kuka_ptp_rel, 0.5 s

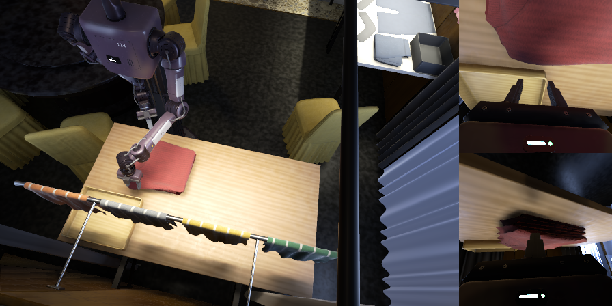R joints -26 20 -71 95 46 -13 2, 189 49 883, 66 35 -67, -47 88 0, 0. L joints 20 6 -24 74 -28 -75 51, 557 95 931, 24 0 -97, -1 100 0, 51. Torso joints 939. Base. Camera 929 626 2265, -45 -6 -89, -21 98 4

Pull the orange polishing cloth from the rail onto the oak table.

R: PTP_REL {A1 0.21, A2 0.05, A3 0.32, A4 -0.73, A5 -0.53, A6 0.32, A7 0.69}
L: PTP_REL {A1 1.46, A2 0.17, A3 -1.52, A4 -3.77, A5 1.45, A6 2.72, A7 -0.40}
L: GRIP(57.5)
